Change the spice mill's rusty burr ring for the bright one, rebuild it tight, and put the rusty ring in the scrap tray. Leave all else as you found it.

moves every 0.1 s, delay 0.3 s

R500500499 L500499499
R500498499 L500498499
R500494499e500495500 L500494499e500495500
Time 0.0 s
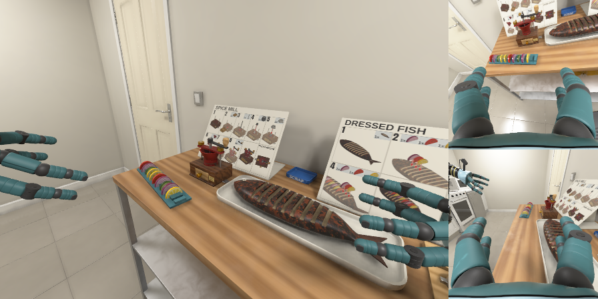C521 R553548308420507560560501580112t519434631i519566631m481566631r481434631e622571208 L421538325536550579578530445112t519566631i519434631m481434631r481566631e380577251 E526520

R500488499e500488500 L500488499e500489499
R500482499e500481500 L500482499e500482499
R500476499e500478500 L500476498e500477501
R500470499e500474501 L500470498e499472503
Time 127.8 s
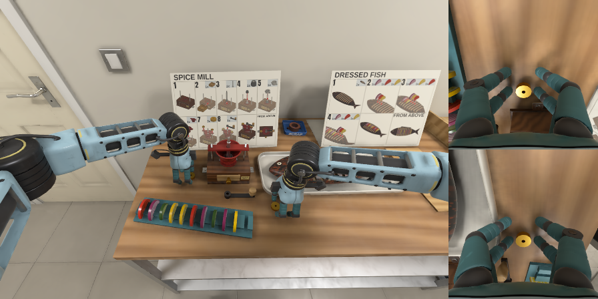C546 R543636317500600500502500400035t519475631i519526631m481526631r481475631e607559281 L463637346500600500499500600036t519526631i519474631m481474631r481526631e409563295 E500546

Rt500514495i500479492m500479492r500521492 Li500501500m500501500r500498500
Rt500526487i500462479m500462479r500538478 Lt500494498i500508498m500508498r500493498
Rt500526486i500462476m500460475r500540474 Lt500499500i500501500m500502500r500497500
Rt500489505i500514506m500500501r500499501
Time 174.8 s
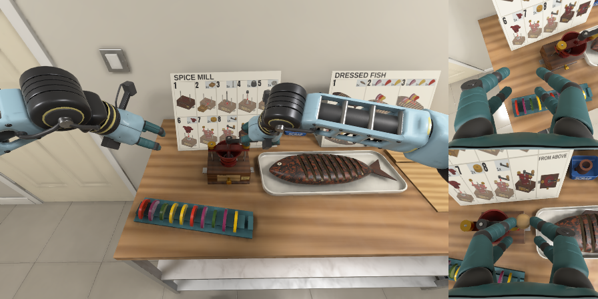C546 R522595351494583555600506501018t517483632i519517632m481527631r481473631e596552291 L449582336519582554594500467040t519528631i519471631m481472631r481528631e377552263 E500546

Rt500501500i500501500
Rt500498500i500502500m500502500r500498500
Rt500496500i500503500m500505500r500495500
Rt500488500i500511500m500508500r500492500
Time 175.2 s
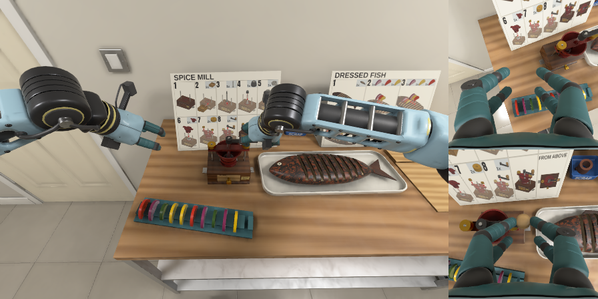C546 R522595351494583555600506501020t518482632i519519631m481527631r481473631e596552291 L449582336519582554594500467040t519528631i519471631m481472631r481528631e377552263 E500546

R500500499t501490499i500509499m500504500r500496500
Rt501494499m500498500r500501500
Rr500504500
Rr500504500
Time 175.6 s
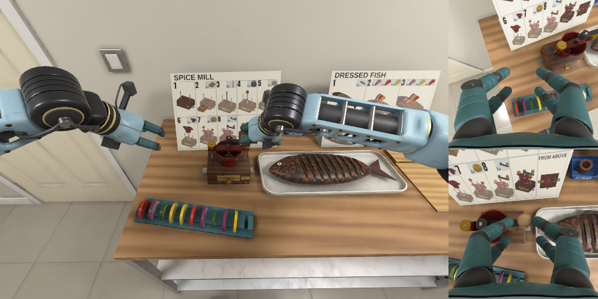C546 R522595351494583555600506501033t518475632i519524632m481532631r481468631e596552291 L449582336519582554594500467040t519528631i519471631m481472631r481528631e377552263 E500546

Rm500498500
hold
hold
hold
hold
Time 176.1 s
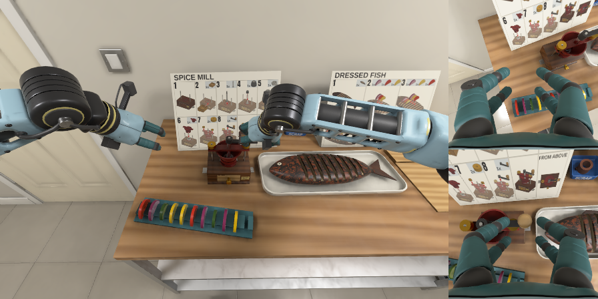C546 R522595351494583555600506501041t519472631i519529631m481528631r481471631e596552291 L449582336519582554594500467040t519528631i519471631m481472631r481528631e377552263 E500546

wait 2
R501495497
R501487492
R502477488
R503470484
R507464481
R511461479
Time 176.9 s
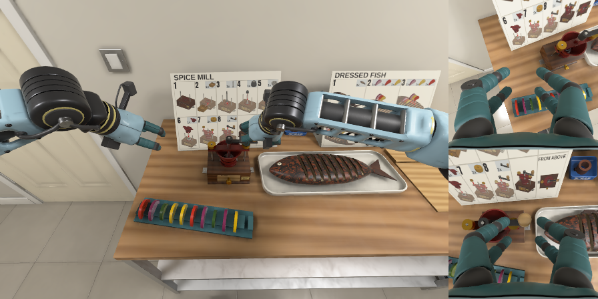C546 R522593349494583555600506501041t519472631i519529631m481528631r481471631e596551290 L449582336519582554594500467040t519528631i519471631m481472631r481528631e377552263 E500546

R518456477
R524452474
R526455474
R522463478
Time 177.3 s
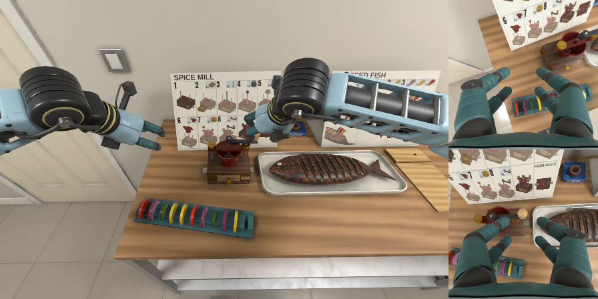C546 R525579342494583555600507501041t519472631i519529631m481528631r481472631e600546287 L449582336519582554594500467040t519528631i519471631m481472631r481528631e377552263 E500546

R515475486
R508486493
hold
hold
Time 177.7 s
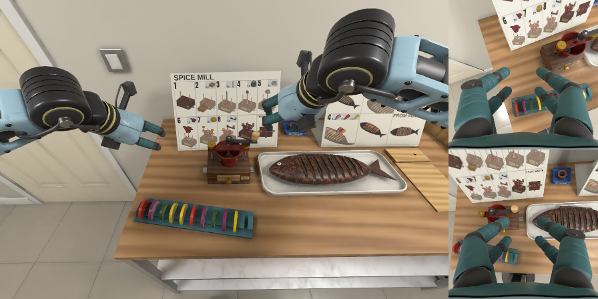C546 R532566336493583555600507501041t519472631i519529631m481528631r481472631e605542282 L449582336519582554594500467040t519528631i519471631m481472631r481528631e377552263 E500546

hold
hold
hold
hold
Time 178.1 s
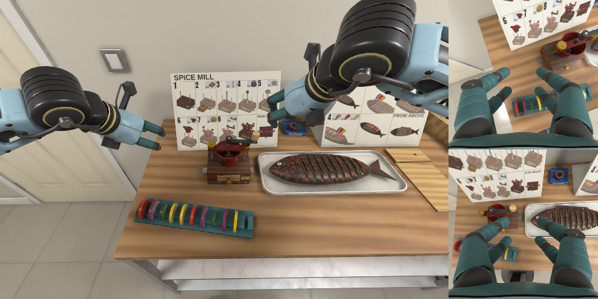C546 R534564335494583555600507501041t519472631i519529631m481528631r481472631e606541280 L449582336519582554594500467040t519528631i519471631m481472631r481528631e377552263 E500546

hold
hold
hold
hold
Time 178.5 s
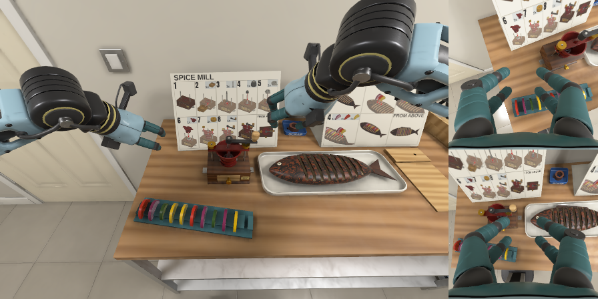C546 R534564335494583555600507501041t519472631i519529631m481528631r481472631e606541280 L449582336519582554594500467040t519528631i519471631m481472631r481528631e377552263 E500546

hold
hold
hold
hold
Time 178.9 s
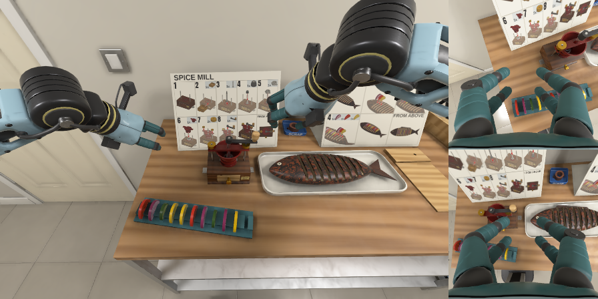C546 R534564335494583555600506501041t519472631i519529631m481528631r481472631e606541280 L449582336519582554594500467040t519528631i519471631m481472631r481528631e377552263 E500546

done
